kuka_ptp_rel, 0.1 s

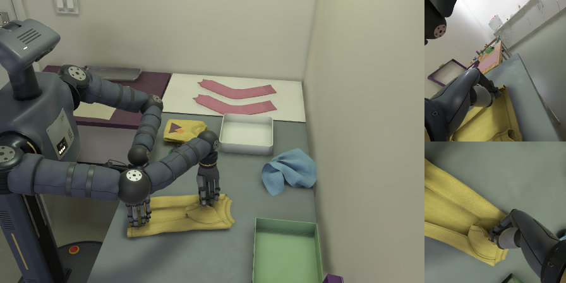R joints 79 -4 -88 56 75 -91 -40, 558 15 36, 12 -68 -72, -13 71 -69, 0, tips 15 41 124, 22 52 126, 4 48 126, -12 47 121, -28 49 109. L joints 53 32 -86 122 42 -33 14, 347 -97 30, 7 -39 -92, -16 90 -40, 0, tips 12 -49 121, 21 -45 124, 6 -52 127, -13 -47 122, -28 -49 109. Torso joints 640. Base. Camera 686 -963 1042, -8 79 -60, 99 11 1

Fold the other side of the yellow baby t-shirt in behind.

R: PTP_REL {A1 -0.12, A2 -0.41, A3 -0.28, A4 -0.50, A5 -0.21, A6 -0.13, A7 0.01}
L: PTP_REL {A1 -0.10, A2 0.08, A3 -0.04, A4 -0.12, A5 -0.02, A6 0.34, A7 -0.13}
L: GRIP(0.2)
